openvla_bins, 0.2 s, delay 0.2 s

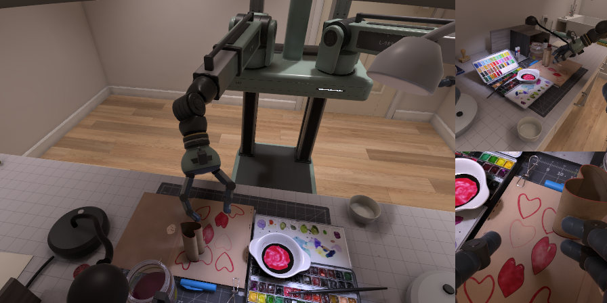R -37 134 572, 22 97 -10, -95 19 -23, 54, tips 0 -36 145, 12 35 147, -12 35 147. L 519 -110 522, -89 39 -24, -45 -61 66, 126, tips 0 75 145, 12 -74 147, -12 -74 147. Camera 561, 0 -77 -64

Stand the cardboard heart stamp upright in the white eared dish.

113 128 122 127 130 130 145 128 128 128 128 128 128 128 128 128 128 128 128 128 128 128 255 128 128 128 128 128 128 128 128 128
